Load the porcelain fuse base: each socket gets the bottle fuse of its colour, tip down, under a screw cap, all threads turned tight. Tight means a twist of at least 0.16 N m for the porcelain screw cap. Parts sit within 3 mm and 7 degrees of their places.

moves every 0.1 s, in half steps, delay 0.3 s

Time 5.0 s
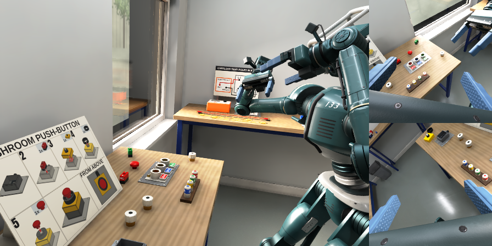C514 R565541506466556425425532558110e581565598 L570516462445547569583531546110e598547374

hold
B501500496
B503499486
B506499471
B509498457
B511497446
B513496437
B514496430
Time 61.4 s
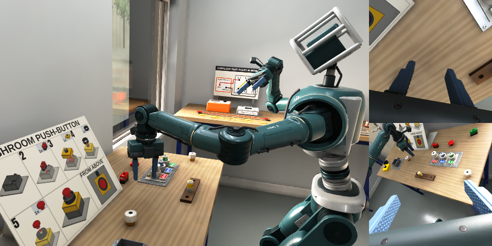C514 R571541557432556453466532588110e632565628 L472605454500600500588500547052e536559416

L489530412498450500500
L492540426500460500500
L493538448500472500500
L495526470498484500500
L498512490498494500500
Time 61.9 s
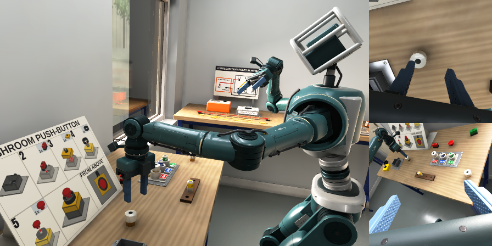C514 R571541557432556453466532588110e632565628 L469611430500600500557500582052e541559408

L500502498
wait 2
L495508505
L490518510
L492530510
L497536505
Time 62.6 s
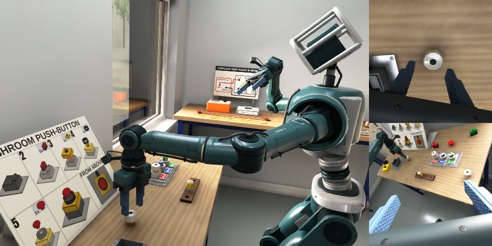C514 R571541557432556453466532588110e632565628 L468614426500600500551500586052e541560409

L500530500
L500518500500500500473
L500508500
L500506500
hold
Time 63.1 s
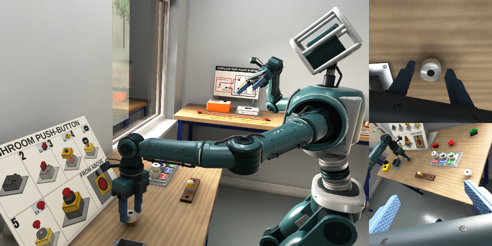C514 R571541557432556453466532588110e632565628 L467622428500600500551500586052e540562411

hold
hold
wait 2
L500476500500490500500
L500446500500480500500
L500416502500470500500
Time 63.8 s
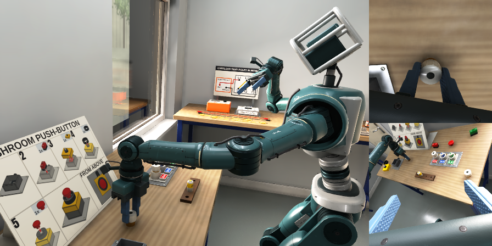C514 R571541557432556453466532588110e632565628 L467622428500600500551500586033e540563411

L502406510500462500500
L505426540500452500500
L511458575500444500500
L515484597500440500500
L517494605502440500500
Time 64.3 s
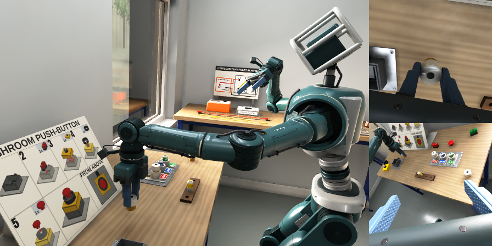C514 R571541557432556453466532588110e632565628 L467605429500600500527500596033e539557411

L517500605502442500500
L517502605502442500500
L517502605500440500500
L517500605500440500500
L518500607500442500500
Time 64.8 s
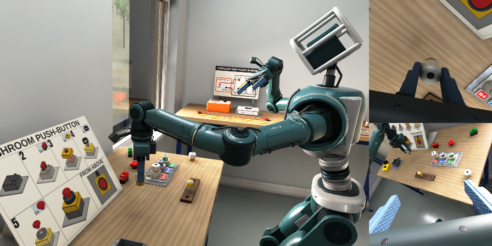C514 R571541557432556453466532588110e632565628 L471601456500600500473500596033e535559419

L518500607502442500500
L517500605502442500500
L517500603500442500500
L517500605500442500500
L517502605500442500500
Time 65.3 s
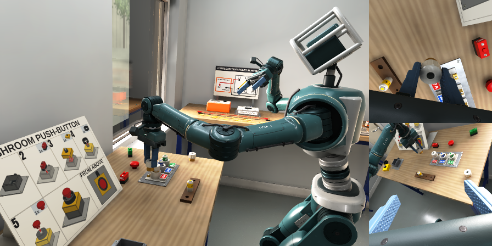C514 R571541557432556453466532588110e632565628 L476601484500600500427500569033e529562435

L517504603500442500500
L515506597500444502500
L513510579500456502500
L510510555502470500500
L504506528502484500500
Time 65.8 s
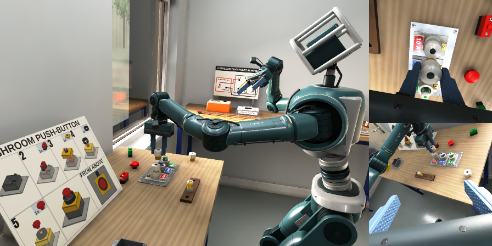C514 R571541557432556453466532588110e632565628 L480602512500600500402500521033e527562457

L502502508
hold
L500500498500500500500
L500500498500498500500
L499502486500488500500
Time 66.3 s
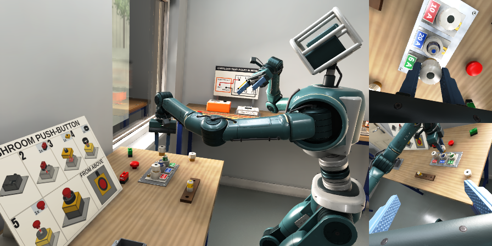C514 R571541557432556453466532588110e632565628 L482603522500600500400500502033e527562463

L498504474500480500500
L498506474500480500500
L498510480500484500500
L498514490
L499518496
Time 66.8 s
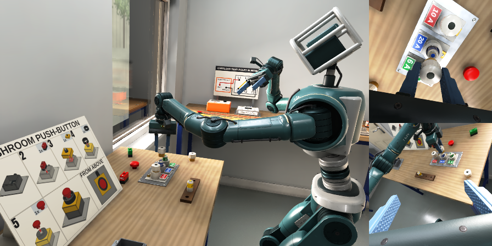C514 R571541557432556453466532588110e632565628 L482604519500600500400500492033e527564459

L500520500
L500522500
L500522500500498500500
L500522500
L500520500
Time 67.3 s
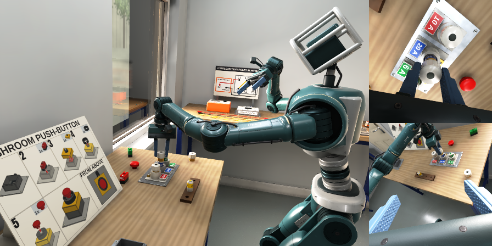C514 R571541557432556453466532588110e632565628 L482609517500600500401500487033e528566458

L500514500
L500508500
hold
hold
L500506498500548500500
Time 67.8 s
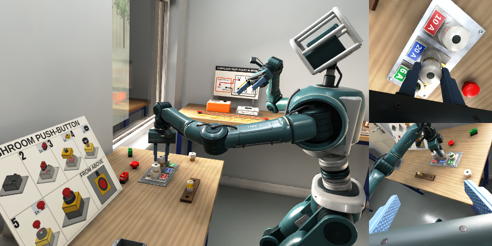C514 R571541557432556453466532588110e632565628 L482613517500600500401500486033e528568458

L500506498498594500500
L500504498498610500500
L500504498500612500500
L500504498500614500500
L500502500498614500500
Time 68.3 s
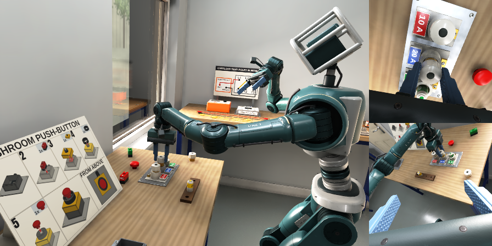C514 R571541557432556453466532588110e632565628 L482613517500600500408500539033e528566458

L498502500500614500500
L498502500500614500500
L498500500500614500500
L498500500500612502500
L498500500500612502500
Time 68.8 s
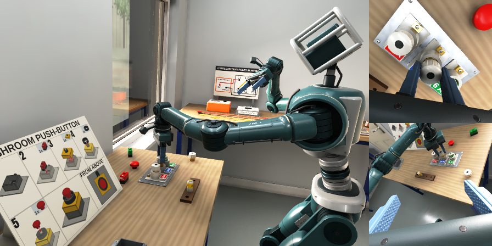C514 R571541557432556453466532588110e632565628 L482613517500600500488500599033e527564457

L498500500500612500500
L498500502500612500500
L498500502500612502500
L498500502500614502500
L498500502500614500500
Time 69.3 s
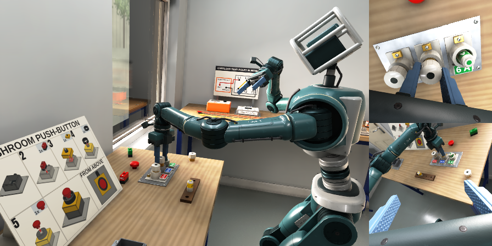C514 R571541557432556453466532588110e632565628 L482613517500600500580500560033e527562457

L498500502500612500500
L498500502500612502500
L500500502500614502500
L500498502500614500500
L500498502500612500500
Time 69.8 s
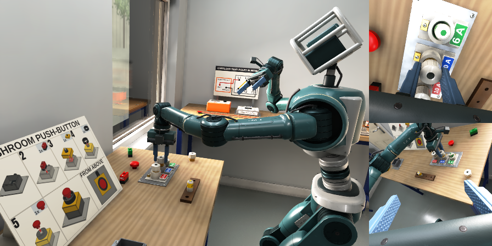C514 R571541557432556453466532588110e632565628 L482613517500600500592500462033e527561457

L500498502502612500500
L500498502500614500500
L500498502500610500500
L500498502500592500500
L500498502500570500500
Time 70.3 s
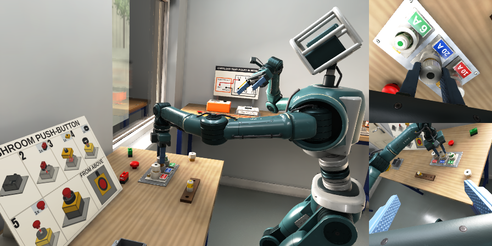C514 R570541557432556453466532588110e632565628 L481613517500600500512500401033e526559457

L500498502500538500500
hold
L500498502500502500500
hold
hold
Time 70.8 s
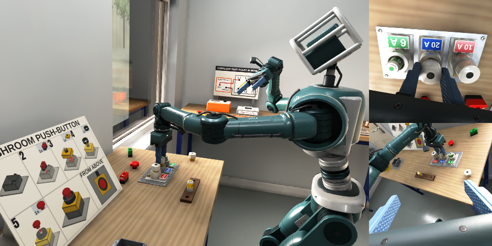C514 R571541557432556453466532588110e632565628 L481614517500600500461500408033e526559457

L500498502500488500510
L500498502500472500509
L500500498500438500500
L500502498500404500500
L500502498500390500500
L500500500500388500500
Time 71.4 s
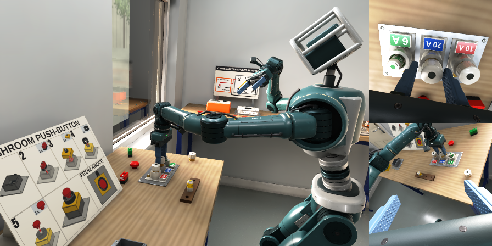C514 R571541557432556453466532588110e632565628 L481613517500600500475500403042e526559457

L500500500500388500500
L500500500500388500500
L500500500500388500500
L500500500500388500500
L500500500500388500500
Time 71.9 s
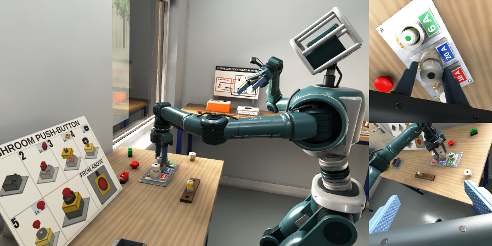C514 R571541557432556453466532588110e632565628 L481613517500600500569500427042e526560457

L500500500500388500500
L500500500500386500500
L500502500500386500500
L500500500500388500500
L500500500500388500500
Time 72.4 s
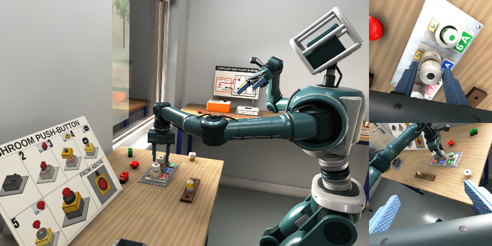C514 R571541557432556453466532588110e632565628 L481613517500600500597500523042e527561457

L500500500500388502500
L500500500500388502500
L500500500500388500500e504516501
L500500498500388498500
L502502500500388498500
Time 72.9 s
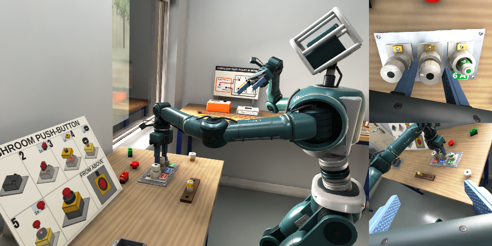C514 R571541557432556453466532588110e632565628 L481613517500600500529500596042e527562457

L500500500500390500500
L500500500500398500500
L500500500500414500483
L500500500500450500500
L500500502500488500500
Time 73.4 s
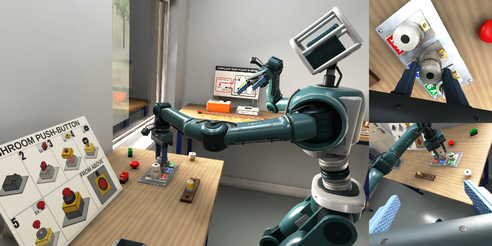C514 R571541557432556453466532588110e632565628 L481613517500600500433500574042e527565458

L500500502500522500500
L500500502500548500500
L500500502500578500500
L500500502500600500490
L500500502500610500500
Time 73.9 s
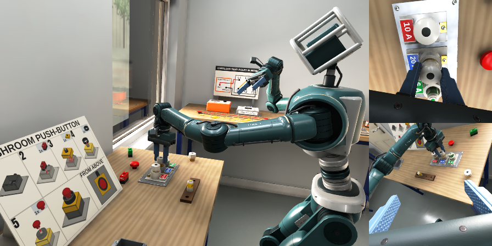C514 R571541557432556453466532588110e632565628 L481613517500600500420500560033e528565458

L500500502500612500500
L500500502500614500500
L500500502500614500500
L500500502500612500500
L500500500500612500500
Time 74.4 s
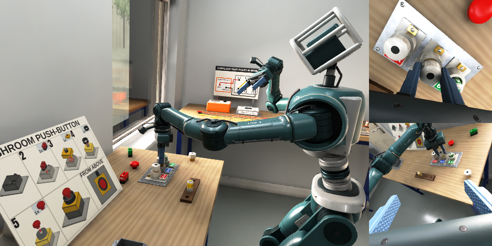C514 R571541557432556453466532588110e632565628 L481614517500600500501500600032e527563457

L500500500500612500500
L500500500500612500500
L500500500500614500500
L500500500500614500500
L500500500500612500500
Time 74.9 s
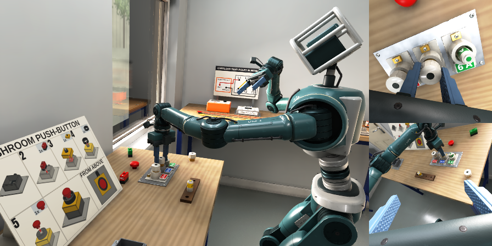C514 R571541557432556453466532588110e632565628 L481614517500600500587500549032e527562457

L500498500500612500500
L500498500500612500500
L498498500500612500500
L498498500500612500500
L498498500500612500500
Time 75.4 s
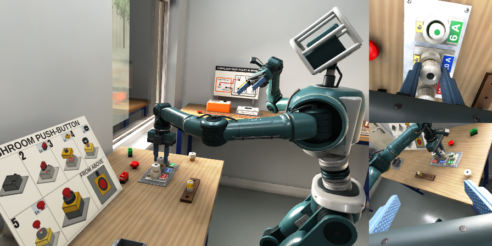C514 R571541557432556453466532588110e632565628 L482614517500600500586500449032e527560457

L498498500500612500500
L498498500500610502500
L498498502500592502500
L498498502500570500500
L498498502500540500500
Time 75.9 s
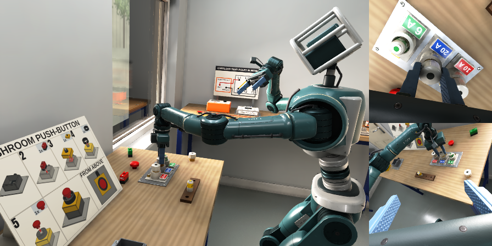C514 R571541557432556453466532588110e632565628 L482614517500600500500500400032e526559456

hold
hold
L498498502500488500510
L498498502500472500500
L498498502500438502500
